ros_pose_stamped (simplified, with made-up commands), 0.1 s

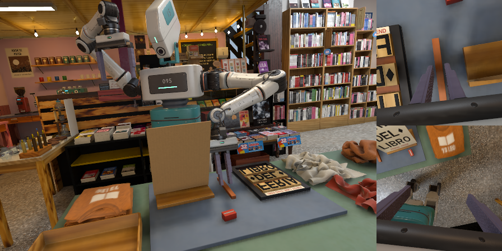R 338 -156 483, 0 0 -100, 0 -100 0, 128. L 413 277 45, 25 11 -96, 39 -92 0, 25. Base. Camera 1127 297 423, -96 -20 -20, -19 98 -8
right_pose: {position: {x: 0.3383, y: -0.1563, z: 0.4830}, orientation: {x: -1.000, y: 0.000, z: 0.000, w: 0.000}}
right_gripper: {position: 0.1280}
left_pose: {position: {x: 0.4132, y: 0.2770, z: 0.0447}, orientation: {x: -0.971, y: -0.196, z: -0.136, w: 0.028}}
left_gripper: {position: 0.0248}
base: {forward: 0.0000, left: 0.0000, turn_left: 0.000}

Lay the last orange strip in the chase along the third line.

right_pose: {position: {x: 0.3379, y: -0.1566, z: 0.4830}, orientation: {x: -1.000, y: 0.000, z: 0.000, w: 0.000}}
left_pose: {position: {x: 0.4131, y: 0.2770, z: 0.0342}, orientation: {x: -0.971, y: -0.196, z: -0.136, w: 0.027}}
base: {forward: 0.0001, left: 0.0000, turn_left: 0.000}
